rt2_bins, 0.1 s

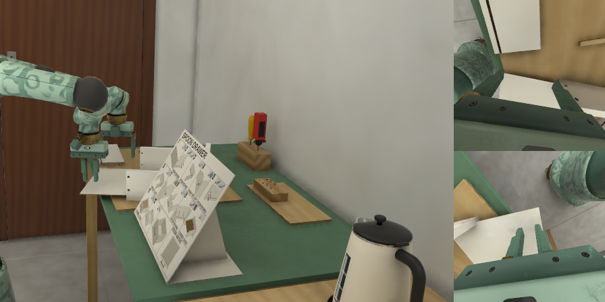R 397 -181 64, 2 -2 -100, -83 56 -3, 24. L 566 1 73, 3 -2 -100, 83 -56 4, 100. Base. Camera -136 -1708 644, 55 79 -28, 83 -56 7

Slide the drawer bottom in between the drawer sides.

0 128 145 127 127 128 128 255 128 128 128 128 128 128 24 128 128 128
